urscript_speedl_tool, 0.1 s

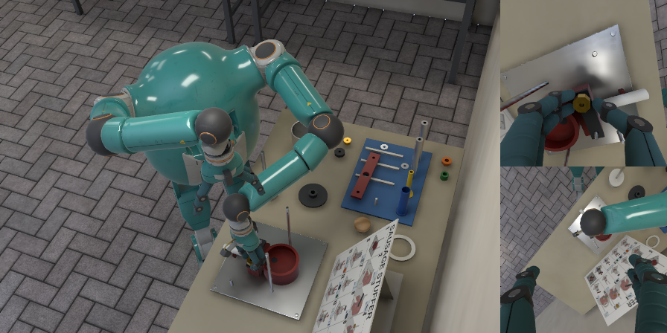R -146 1012 747, 0 100 0, 92 0 39, 126, tips 0 -75 146, 12 74 147, -12 74 147. L -133 1385 807, 5 100 -5, -70 7 71, 25, tips 0 21 145, 12 -21 147, -12 -20 147. Base. Camera 1463, -7 77 63, 100 10 0

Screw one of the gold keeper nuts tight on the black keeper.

speedl(in_tool([0.000, 0.000, 0.000, 0.00, 0.00, 0.00]), a=5) # right
rq_move(0) # right
set_thumb([0.000, 0.000, 0.000]) # right
set_index([0.000, 0.000, 0.000]) # right
set_middle([0.000, 0.000, 0.000]) # right
speedl(in_tool([0.006, -0.003, 0.001, 0.00, -0.02, -2.23]), a=5) # left
rq_move(205) # left
set_thumb([0.000, 0.000, 0.000]) # left
set_index([0.000, 0.000, 0.000]) # left
set_middle([0.000, 0.000, 0.000]) # left
set_base([0.000, 0.000, 0.00])
